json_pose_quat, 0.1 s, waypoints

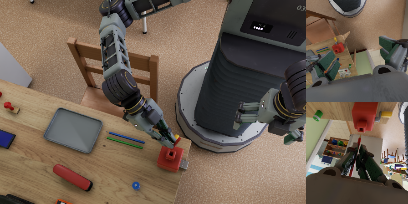R 567 -233 199, 25 70 -67, -95 31 -3, 7. L 508 -11 360, 0 0 -100, 0 100 0, 112. Camera 794 -199 987, -39 -13 -91, -32 95 0
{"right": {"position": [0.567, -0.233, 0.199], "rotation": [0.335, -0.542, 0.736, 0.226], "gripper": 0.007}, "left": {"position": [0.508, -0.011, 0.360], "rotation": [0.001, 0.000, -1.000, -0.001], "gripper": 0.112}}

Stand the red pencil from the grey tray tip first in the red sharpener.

{"right": {"position": [0.570, -0.229, 0.195], "rotation": [0.332, -0.539, 0.740, 0.229], "gripper": 0.000}, "left": {"position": [0.508, -0.010, 0.360]}}
